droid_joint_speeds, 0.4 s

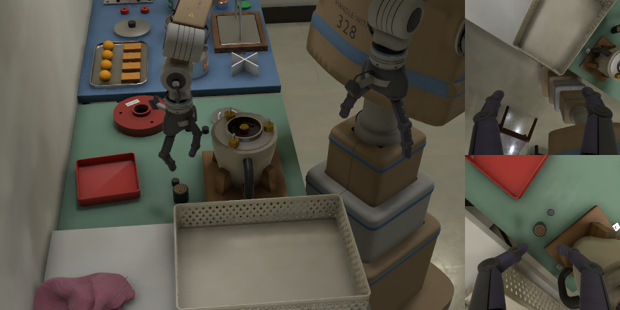R joints 95 8 -112 58 -73 14 -49, 489 -179 129, 1 1 -100, -98 -19 -1, 47, tips 0 -32 146, 0 32 147. L joints 149 27 -119 114 -70 46 -98, 332 223 381, 0 0 -100, 0 -100 0, 126, tips 0 75 146, 0 -74 147. Torso joints 481. Base. Camera 1102 774 1103, -47 -59 -65, -78 63 0

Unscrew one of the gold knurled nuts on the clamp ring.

[0.60, 0.11, -0.17, 0.70, 0.03, 0.36, 2.26, 0.63, 0.000, 0.000, 0.000, 0.000, 0.000, 0.000, 0.01, 0.00, 0.00, -0.01, -0.01, 0.01, -0.01, 0.00, 0.000, 0.000, 0.000, 0.000, 0.000, 0.000, -0.003, 0.000, 0.000, 0.000]
